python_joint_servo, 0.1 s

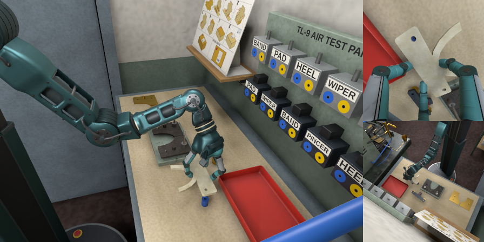R joints -14 29 83 -32 -88 -133, 563 60 84, -4 -2 -100, -77 64 2, 58, tips 0 -34 152, 38 22 153, -29 17 151. Torso joints 749. Base. Camera 519 -482 655, -5 82 -57, 100 7 1
arm.servo_j([-0.244, 0.500, 1.454, -0.551, -1.534, -2.318])
arm.gripper.move(0.058)
arm.move_thumb(0.000, -0.034, 0.152)
arm.move_index(0.038, 0.022, 0.153)
arm.move_middle(-0.029, 0.017, 0.151)
torso.move(0.749)
base.move(0.000, 0.000, 0.000)

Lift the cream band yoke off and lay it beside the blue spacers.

arm.servo_j([-0.245, 0.481, 1.388, -0.557, -1.458, -2.272])
arm.gripper.move(0.043)
arm.move_thumb(0.000, -0.032, 0.151)
arm.move_index(0.025, 0.014, 0.150)
arm.move_middle(-0.025, 0.015, 0.150)
